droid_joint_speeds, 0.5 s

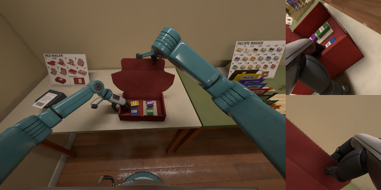R joints 75 14 -55 94 19 -91 55, 621 -59 290, 31 -1 -95, 95 -2 31, 0, tips 15 40 124, 22 52 124, 6 52 125. L joints 53 31 -55 76 84 -68 -60, 501 138 18, 1 1 -100, -5 100 1, 52, tips 15 -13 125, 22 -81 125, 4 -80 125. Torso joints 331. Base. Head 0 48. Camera 138 0 565, 67 0 -74, 0 -100 0

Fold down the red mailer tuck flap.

[-0.30, 0.20, -0.28, 0.55, -0.81, 0.13, 0.36, 1.00, 0.001, -0.002, 0.002, 0.000, -0.002, -0.001, 0.001, -0.004, -0.003, 0.00, -0.01, 0.00, -0.01, 0.00, 0.00, -0.01, 0.44, 0.000, 0.000, 0.000, 0.000, 0.000, 0.000, 0.000, 0.000, 0.000, 0.000, 0.000, 0.000, 0.000, 0.00, 0.00]
